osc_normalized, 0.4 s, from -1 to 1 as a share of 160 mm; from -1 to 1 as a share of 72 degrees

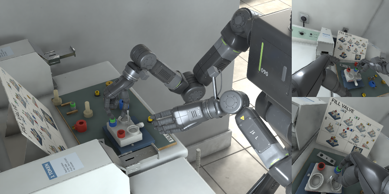R 521 -251 100, 9 19 -98, 96 -26 4, 12, tips 15 27 125, 16 65 125, 7 44 74, -10 40 66, -21 39 60. L 427 -42 216, 7 -82 -57, -100 -8 0, 96, tips 15 12 123, 21 -106 124, 4 -106 125, -13 -107 122, -28 -104 102. Base. Camera 1008 991 1141, -35 -73 -59, -89 46 -3

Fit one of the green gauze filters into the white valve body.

[0.005, 0.000, 0.089, 0.000, 0.000, 0.000, 0.73, 0.000, 0.000, 0.000, -0.001, 0.006, 0.001, 0.000, 0.000, 0.000, 0.000, 0.000, 0.000, 0.000, 0.000, 0.000, 0.005, -0.001, -0.002, 0.000, 0.000, 0.000, -1.00, 0.000, 0.000, 0.000, 0.000, 0.000, 0.000, 0.000, 0.000, 0.000, 0.000, 0.000, 0.000, 0.000, 0.000, 0.000, 0.000, 0.000, 0.000]
